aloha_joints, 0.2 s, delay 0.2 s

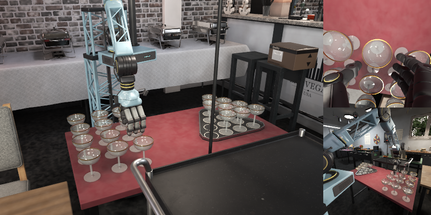R joints 37 50 10 90 -11 42 -14, 699 -379 138, 0 0 -100, 99 -15 0, 87, tips 0 -55 176, 30 60 178, 0 55 178, -30 54 178. Torso joints 550. Base. Camera 1633 -997 689, -70 61 -39, 66 75 -1
[0.652, 0.866, 0.172, 1.565, -0.197, 0.724, -0.241, 0.57, 0.000, -0.055, 0.176, 0.030, 0.060, 0.178, 0.000, 0.055, 0.178, -0.030, 0.054, 0.178, 0.550, 0.000, 0.000, 0.000]

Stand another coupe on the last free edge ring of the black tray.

[0.647, 0.898, 0.164, 1.563, -0.201, 0.692, -0.238, 0.57, 0.000, -0.055, 0.176, 0.030, 0.061, 0.178, 0.000, 0.054, 0.178, -0.030, 0.054, 0.178, 0.550, 0.000, 0.000, 0.000]
